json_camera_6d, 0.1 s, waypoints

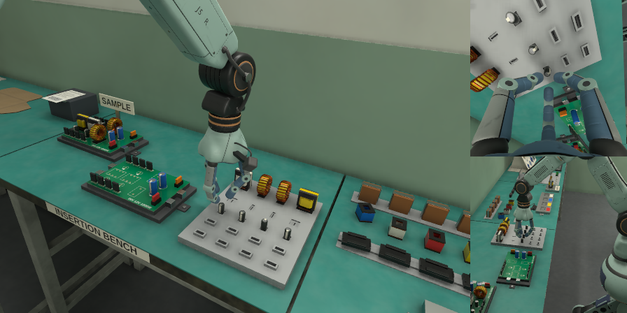R -31 75 650, -7 87 48, -100 -3 -8, 21, tips 0 -19 147, 16 9 147, -16 9 146. Base. Camera 432, 6 -87 -48
{"arm": {"position": [-0.031, 0.075, 0.650], "rotation": [0.056, 0.485, -0.873, -0.996, -0.034, -0.083], "gripper": 0.021, "thumb": [0.000, -0.019, 0.147], "index": [0.016, 0.009, 0.147], "middle": [-0.016, 0.009, 0.146]}, "base": [0.000, 0.000, 0.000]}

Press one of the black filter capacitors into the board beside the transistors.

{"arm": {"position": [-0.028, 0.093, 0.659], "rotation": [0.072, 0.486, -0.871, -0.995, -0.020, -0.094], "gripper": 0.021, "thumb": [0.000, -0.019, 0.146], "index": [0.015, 0.009, 0.146], "middle": [-0.016, 0.009, 0.147]}, "base": [0.000, 0.000, 0.000]}
